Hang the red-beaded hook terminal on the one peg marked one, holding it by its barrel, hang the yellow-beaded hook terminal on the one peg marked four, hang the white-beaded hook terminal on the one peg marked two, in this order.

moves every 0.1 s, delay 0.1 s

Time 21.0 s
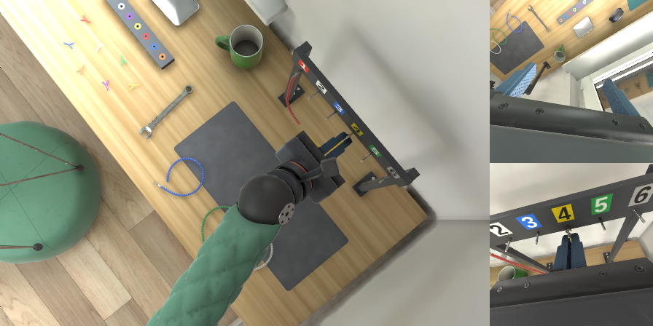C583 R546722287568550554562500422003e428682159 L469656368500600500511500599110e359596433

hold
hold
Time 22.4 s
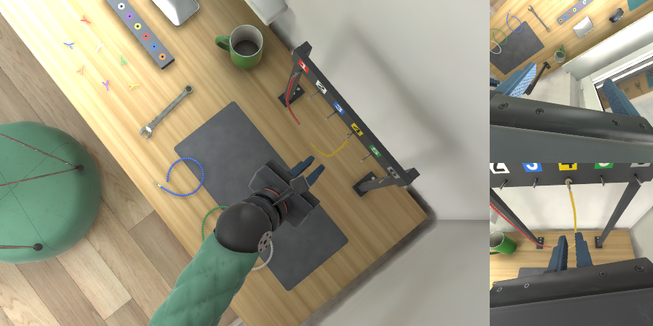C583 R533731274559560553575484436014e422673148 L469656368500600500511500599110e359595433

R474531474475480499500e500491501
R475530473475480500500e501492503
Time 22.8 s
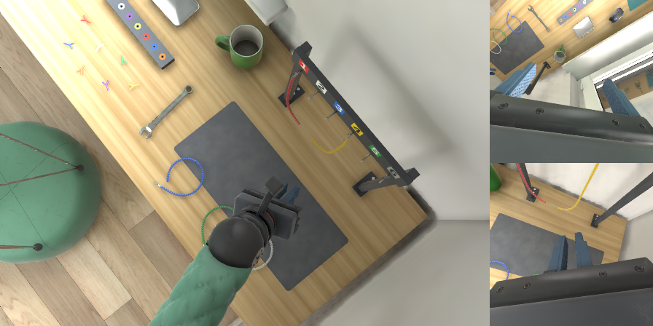C583 R522744264546578543589465470014e420665145 L469656368500600500511500599110e359595433

R476529473475480499500
R476529473475480499500
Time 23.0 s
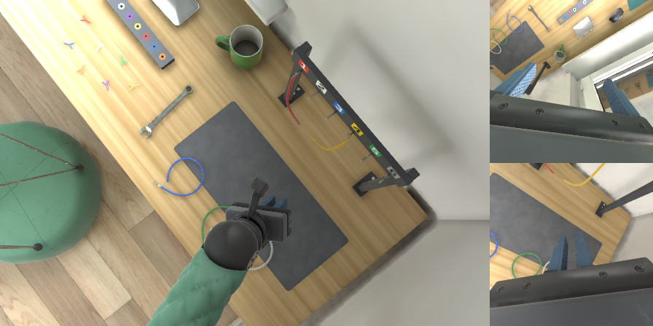C583 R517752258541585534591460491014e419663145 L469656368500600500511500599110e359595433

R476529473475481499500e506492512
R477528473475481499500e507490515
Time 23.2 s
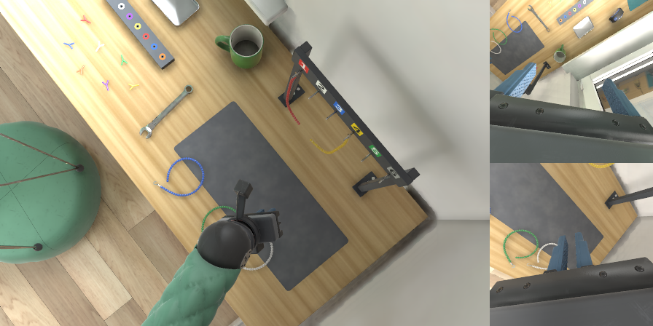C583 R512758252537590524590459513014e419661145 L469656368500600500511500599110e359595433

R478527473475481499500
R477528472474480500500
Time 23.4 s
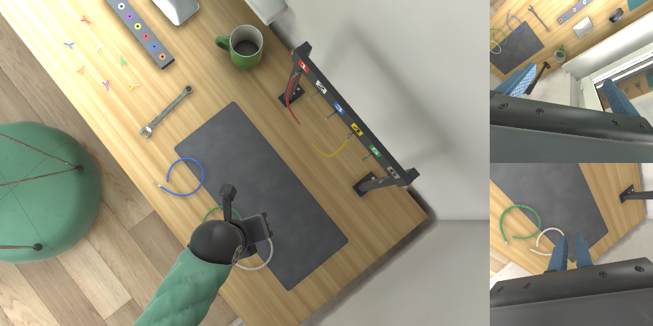C583 R507765246535593512587463533014e420658147 L469656368500600500511500599110e359595433

R478527472475480499500e508504513
R478527472476481499500e506518505
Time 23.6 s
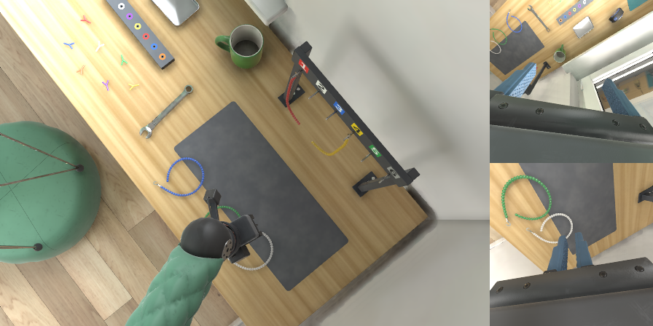C583 R502771240535594499580471553014e421656150 L469656368500600500511500599110e359595433

R480528474477483499500e505527501
R483527478480485499500e504533499
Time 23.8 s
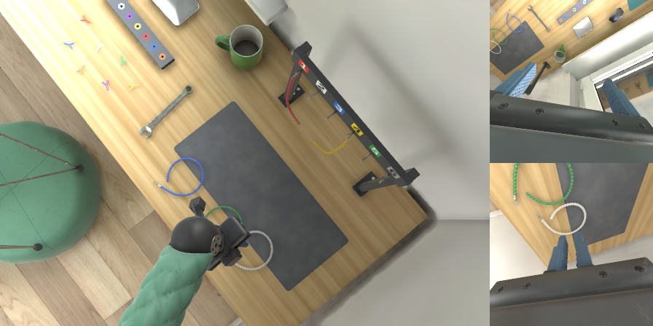C583 R498777234537592488570481568014e421658149 L469656368500600500511500599110e359595433

R487524484485488499500e503535498
R491521489490492500500e504525503
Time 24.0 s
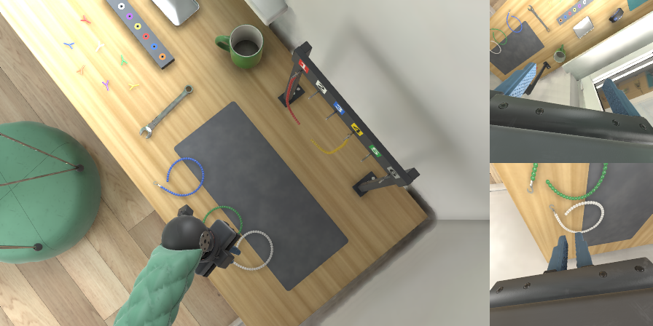C583 R494784229539589478561492578014e421664148 L469656368500600500511500599110e359595433

R495515495495496500500e505516507
R497510498e505511508
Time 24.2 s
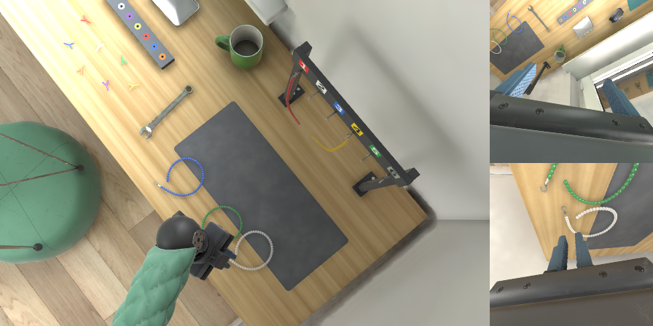C583 R492789227541587474556499583014e422669148 L469656368500600500511500599110e359595433

Re504505507
hold
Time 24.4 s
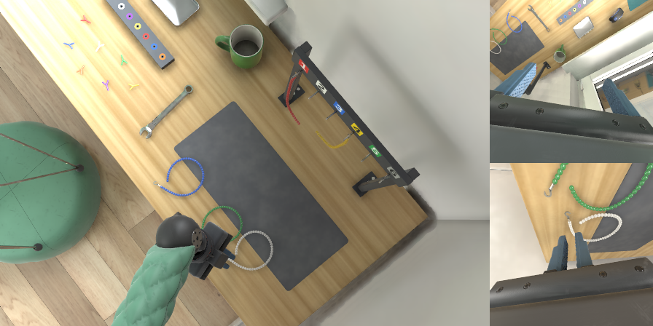C583 R492791227541587473555500584014e422671148 L469656368500600500511500599110e359595433

hold
R499499499
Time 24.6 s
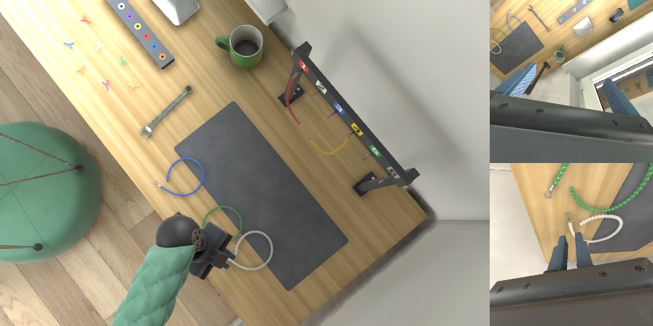C583 R492792227541587473555500583014e422671149 L469656368500600500511500599110e359596433

hold
hold
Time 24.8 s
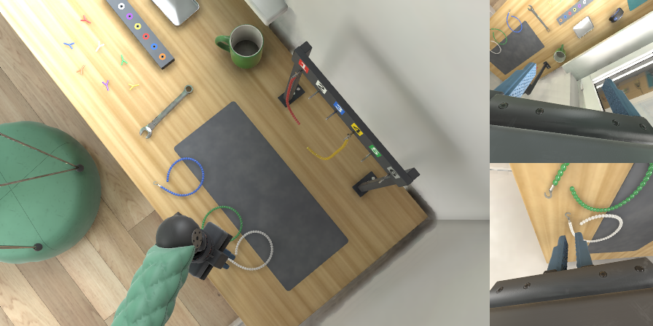C583 R492792226541587473555500583014e422671149 L469656368500600500511500599110e359595433

hold
R500498500
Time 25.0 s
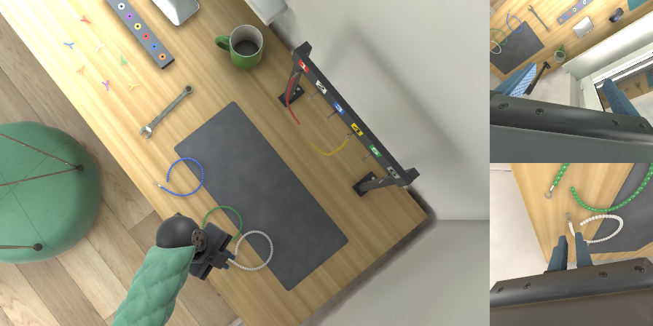C583 R492792226541587473555500583014e422671149 L469656368500600500511500599110e359596433

hold
R499499499
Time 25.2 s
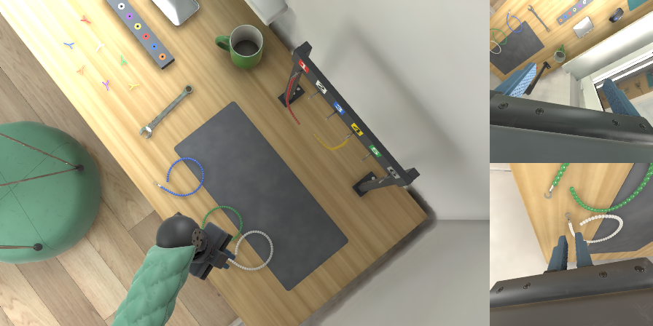C583 R492792227541587473555500583014e422671149 L469656368500600500511500599110e359596433

hold
hold
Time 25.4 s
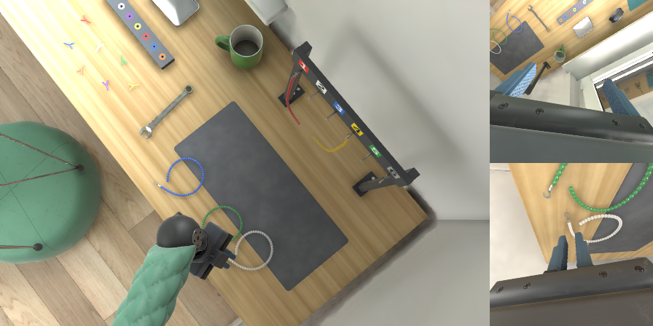C583 R492792227541587473555500583014e422671149 L469656368500600500511500599110e359596433

hold
hold
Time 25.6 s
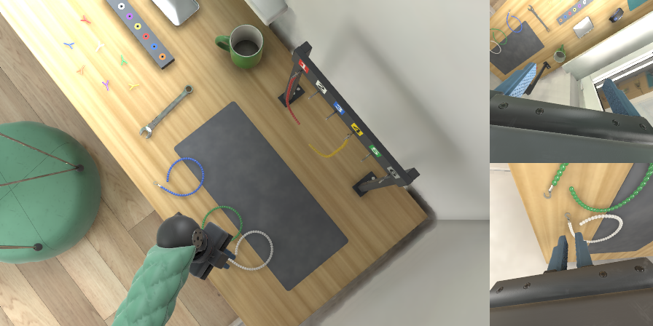C583 R492792227541587473555500583014e422671149 L469656368500600500511500599110e359596433

hold
hold
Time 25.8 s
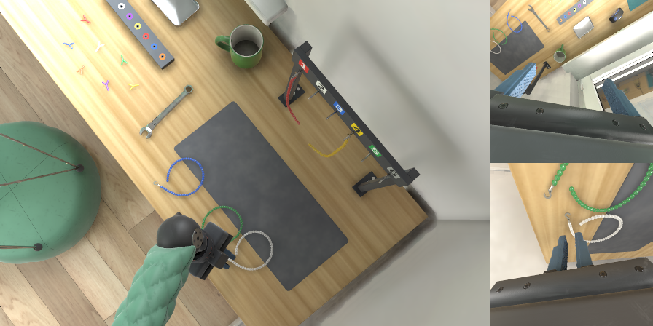C583 R492792227541587473555500583014e422671149 L469656368500600500511500599110e359596433

R499503500500501499500
R499508500499502499500
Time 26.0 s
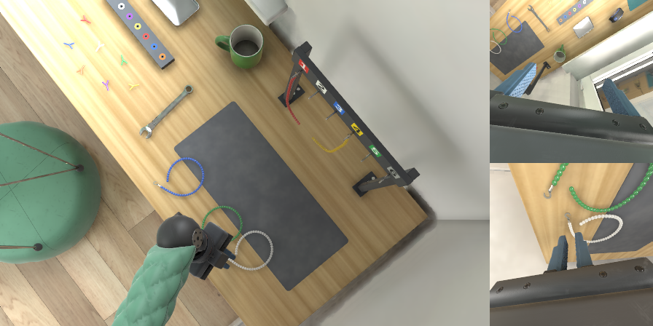C583 R492792227541587473555500583014e422671149 L469656368500600500511500599110e359596433

R498512500499502500500
R498513500500502500500
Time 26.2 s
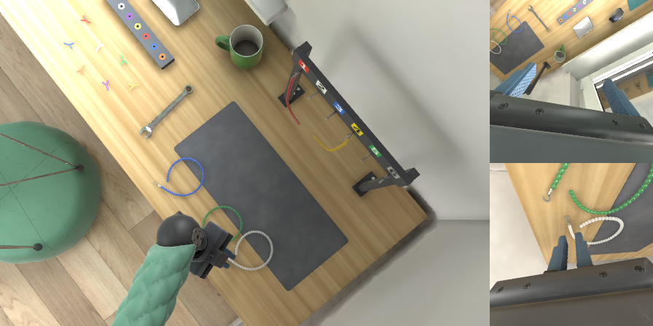C583 R492794227541586472556500583014e423672150 L469656368500600500511500599110e359596433

R499510500
R499506500
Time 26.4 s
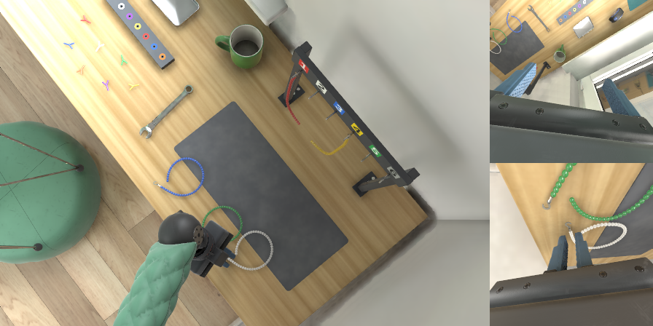C583 R492797227541587471558500582014e423675151 L469656368500600500511500599110e359596433

R498504499
R498502499
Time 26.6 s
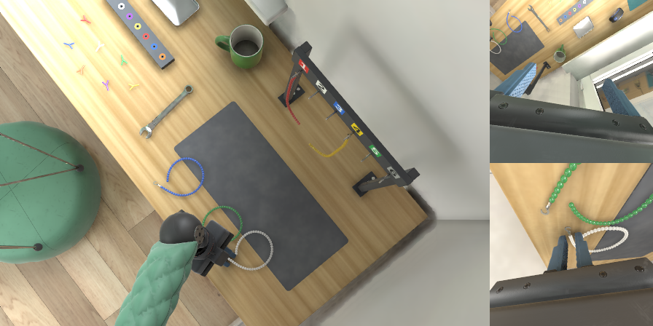C583 R492799227541586471558500582014e424676151 L469656368500600500511500599110e359595433

R499501499
hold
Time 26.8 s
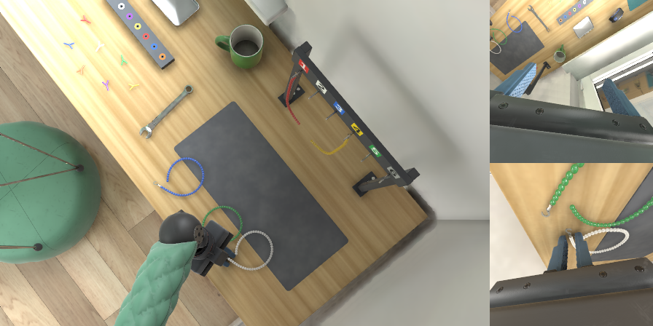C583 R492799227541586471558500582014e424676151 L469656368500600500511500599110e359595433

hold
hold
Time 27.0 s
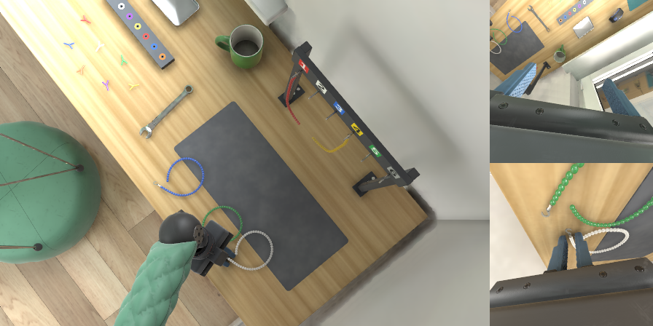C583 R492799227541586471558500582014e424676151 L469656368500600500511500599110e359595433

hold
hold
